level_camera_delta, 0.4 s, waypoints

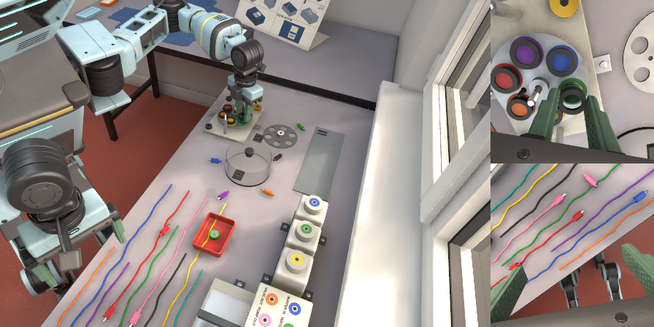R -237 533 270, 0 100 0, -74 0 -67, 110. L 33 676 850, 0 100 0, 66 0 -75, 30. Base. Camera 732, 4 73 68, 100 -6 0

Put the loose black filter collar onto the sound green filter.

L501515500500500500492 B500500500
